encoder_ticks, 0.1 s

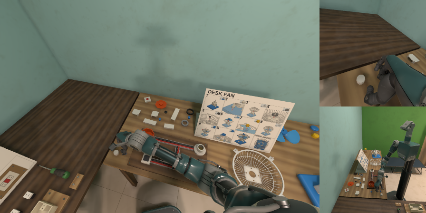R joints 21 13 -53 94 19 -54 43, 463 142 46, -12 36 -92, 94 33 0, 27, tips 17 18 106, 16 76 107, 6 43 75, -10 40 66, -22 39 60. Torso joints 807. Base. Camera 130 -16 726, 65 -12 -75, -19 -98 0
2292,2198,1441,3122,2265,1429,2540,27,17,18,106,16,76,107,6,43,75,-10,40,66,-22,39,60,807,0,0,2048

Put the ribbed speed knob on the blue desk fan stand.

2289,2191,1438,3111,2257,1438,2541,27,16,17,106,16,76,107,6,43,75,-10,40,66,-21,39,60,807,0,0,2048
